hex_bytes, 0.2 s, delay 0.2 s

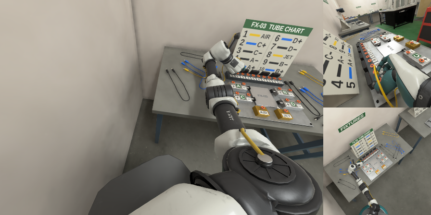R 517 415 596, 55 69 48, 66 0 -75, 2, tips 18 34 106, 20 57 108, 6 45 62, -10 43 55, -22 42 50. Base. Head -27 48. Camera 486, 6 84 55, 100 -7 0

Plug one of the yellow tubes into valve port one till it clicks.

7DC7F78147FE7C27FAFFF7F47FE80B800800800800800800800800800800800800800800800800800
